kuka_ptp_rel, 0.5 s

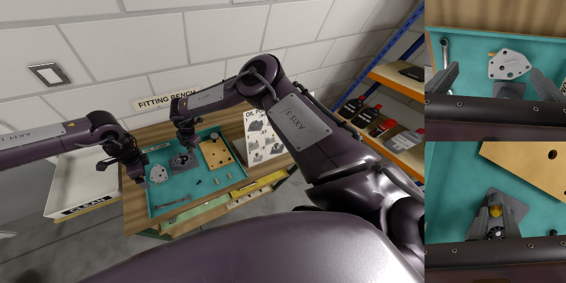R joints 99 0 -134 68 -51 24 -146, 556 -33 881, 0 0 -100, -78 -63 0, 20. L joints 98 41 -114 106 -70 1 70, 455 177 929, 0 -1 -100, 99 11 0, 110. Torso joints 783. Base. Camera 128 -20 1486, 58 -18 -79, -29 -96 0

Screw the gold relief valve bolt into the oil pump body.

R: PTP_REL {A1 0.02, A2 0.08, A3 -0.07, A4 0.19, A5 0.09, A6 -0.08, A7 -0.24}
R: GRIP(0.4)
